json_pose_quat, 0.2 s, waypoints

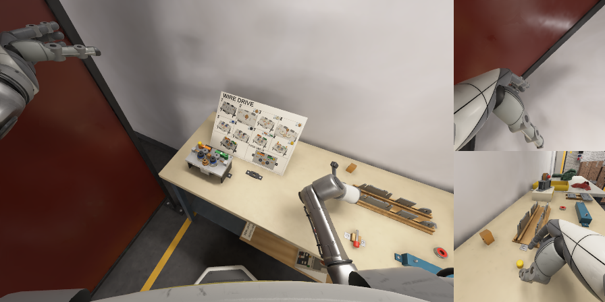R 468 -529 51, 51 -27 -82, -47 -88 -1, 30, tips 13 19 134, 17 83 135, 7 47 80, -11 44 71. L 553 290 634, 83 -56 -10, -56 -82 -7, 104, tips 9 10 133, 25 -112 135, 6 -113 135, -11 -113 131. Base. Camera 130 -4 781, 62 -3 -78, -5 -100 0
{"right": {"position": [0.468, -0.529, 0.051], "rotation": [0.070, 0.924, -0.233, 0.295], "gripper": 0.030, "thumb": [0.013, 0.019, 0.134], "index": [0.017, 0.083, 0.135], "middle": [0.007, 0.047, 0.080], "ring": [-0.011, 0.044, 0.071]}, "left": {"position": [0.553, 0.290, 0.634], "rotation": [0.173, 0.702, -0.241, 0.648], "gripper": 0.104, "thumb": [0.009, 0.010, 0.133], "index": [0.025, -0.112, 0.135], "middle": [0.006, -0.113, 0.135], "ring": [-0.011, -0.113, 0.131]}, "base": [0.000, 0.000, 0.000]}

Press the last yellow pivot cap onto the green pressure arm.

{"right": {"position": [0.468, -0.530, 0.044], "index": [0.016, 0.083, 0.135], "ring": [-0.011, 0.043, 0.071]}, "left": {"position": [0.552, 0.290, 0.635]}}
